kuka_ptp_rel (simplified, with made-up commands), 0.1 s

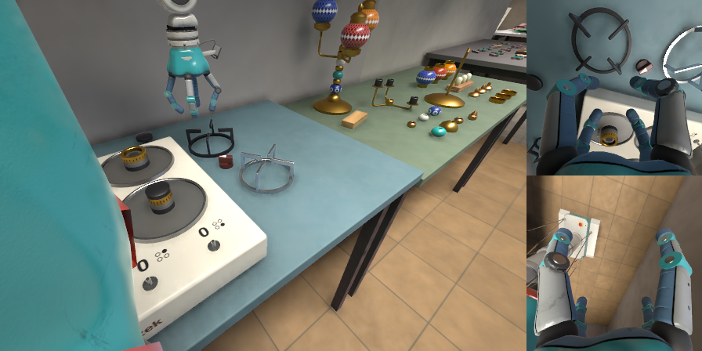R joints 91 103 -77 134 -70 86 -11, 303 -368 348, 1 1 -100, -49 -87 -1, 126, tips 0 -73 123, 72 0 123, 0 72 123, -72 0 123. L joints 31 100 -59 100 -83 59 -19, 328 574 138, 0 0 -100, 88 -47 0, 56, tips 0 36 122, 34 0 122, 0 -34 122, -34 0 122. Torso joints 533. Base. Head 52 38. Camera 129 68 340, 49 62 -61, 78 -62 0

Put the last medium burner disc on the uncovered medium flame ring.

L: PTP_REL {A1 -1.94, A2 0.63, A3 -0.63, A4 -2.96, A5 2.63, A6 -1.85, A7 -4.87}
L: GRIP(59.4)
L: SET_thumb({thumb_x 0.0, thumb_y 4.3, thumb_z 0.9})
L: SET_index({index_x 6.3, index_y 0.0, index_z 1.3})
L: SET_middle({middle_x 0.0, middle_y -6.3, middle_z 1.5})
L: SET_ring({ring_x -6.3, ring_y 0.0, ring_z 1.5})
